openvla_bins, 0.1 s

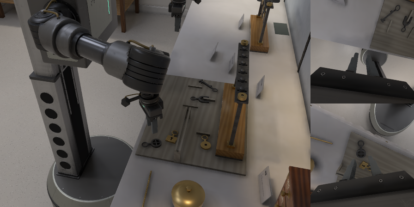R -11 85 1167, 7 78 62, -39 -55 74, 37. L 107 -362 1487, 0 77 63, -23 62 -75, 24. Base. Camera 1647, 1 -77 -64

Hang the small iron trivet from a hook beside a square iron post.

123 135 131 129 134 137 85 128 128 128 128 128 128 56 128 128 128
